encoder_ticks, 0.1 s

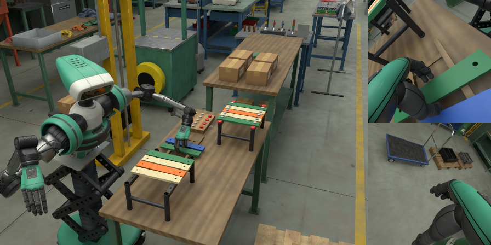R joints -25 62 87 120 62 -113 30, 285 -575 305, 0 1 -100, 70 -71 0, 96, tips 15 -12 123, 21 106 124, 4 106 125, -13 107 122, -28 104 102. L joints 47 75 -44 97 114 -76 -81, 436 324 34, 0 0 -100, 3 100 0, 50, tips 15 -14 124, 24 -79 125, 7 -80 125, -10 -40 66, -21 -39 59. Torso joints 197. Base. Camera 1173 -1295 1179, -35 80 -48, 92 39 -2
1766,2757,3042,3409,2756,762,2393,96,15,-12,123,21,106,124,4,106,125,-13,107,122,-28,104,102,2578,2907,1543,3157,3345,1185,1128,50,15,-14,124,24,-79,125,7,-80,125,-10,-40,66,-21,-39,59,197,0,0,2048

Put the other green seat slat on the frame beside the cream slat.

1766,2757,3042,3409,2756,762,2393,96,15,-12,123,21,106,124,4,106,125,-13,107,122,-28,104,102,2574,2903,1541,3157,3342,1191,1128,51,15,-14,124,24,-80,125,7,-80,125,-10,-41,65,-22,-39,59,197,0,0,2048
